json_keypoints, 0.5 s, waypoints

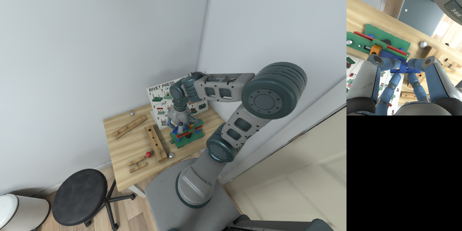R 337 -80 199, 1 1 -100, 37 93 1, 30, tips 0 -25 156, 24 0 160, 0 24 159, -24 0 156. Base. Head -28 52. Camera 6 128 794, 54 -29 -79, -47 -88 0
{"arm": {"points": [335.9, -81.4, 319.1, 327.7, -103.5, 198.8, 346.3, -56.7, 199.5], "thumb": [0.0, -25.2, 156.3], "index": [23.9, 0.0, 159.9], "middle": [0.0, 24.1, 159.5], "ring": [-24.3, 0.0, 156.3]}, "base": [0.0, 0.0, 0.000], "head": [-0.488, 0.906]}

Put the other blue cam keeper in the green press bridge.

{"arm": {"points": [339.8, -199.0, 321.0, 328.3, -210.3, 200.8, 353.2, -184.6, 201.3], "thumb": [0.0, -14.3, 151.3], "index": [-5.1, 0.0, 144.8], "middle": [0.0, -2.8, 144.8], "ring": [-5.6, 0.0, 147.3]}, "base": [0.1, 0.0, 0.000], "head": [-0.486, 0.907]}
